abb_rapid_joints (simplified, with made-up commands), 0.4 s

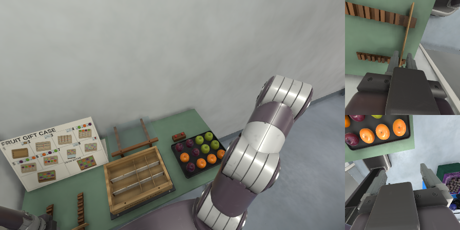R joints 60 23 24 105 0 27 -60, 239 -499 209, 0 0 -100, 0 -100 0, 94. L joints 40 32 48 95 0 5 -130, 293 385 68, 0 0 -100, -100 0 0, 24. Torso joints 808. Base. Camera 15 -33 884, 63 -28 -72, -40 -92 0
T_ROB_R: MoveAbsJ [60.1,23.3,24.3,105.3,-0.1,27.1,-60.1], v10, fine, tool0;
T_ROB_R: g_MoveTo 94.0;
T_ROB_L: MoveAbsJ [40.2,32.3,47.7,95.1,-0.3,5.2,-129.6], v10, fine, tool0;
T_ROB_L: g_MoveTo 23.7;
Set_torso [807.6];
Set_base [0.0,0.0,0.0];

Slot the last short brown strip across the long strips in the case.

T_ROB_R: MoveAbsJ [60.2,23.4,24.3,105.2,0.0,27.1,-60.1], v10, fine, tool0;
T_ROB_L: MoveAbsJ [38.9,39.2,49.6,90.4,0.5,1.0,-129.1], v150, fine, tool0;
